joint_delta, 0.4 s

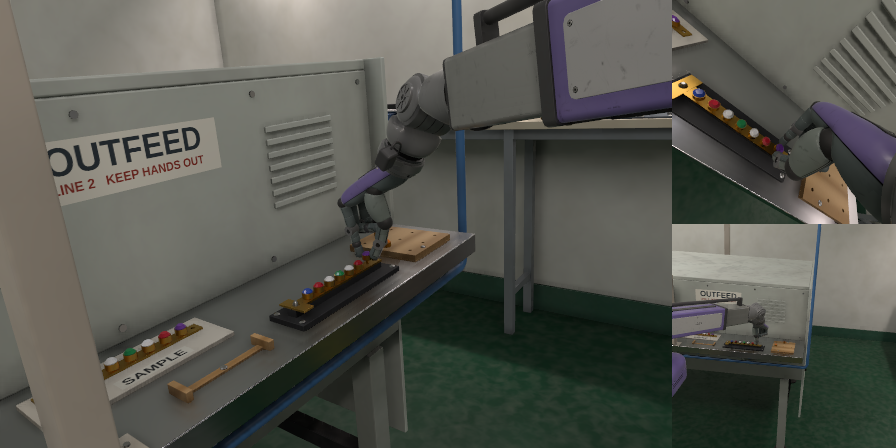R joints 31 81 128 21 -52 -39, 667 -298 43, -4 0 -100, 100 -1 -4, 0, tips 15 37 122, 15 65 123, 7 35 84, -8 31 75, -18 31 68. Torso joints 622. Base. Camera 245 286 294, 61 -74 -28, -79 -61 -9

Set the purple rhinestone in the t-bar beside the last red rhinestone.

R501497500501503498500t500500500i500500500m500500500r500500500l501500500 B500500500
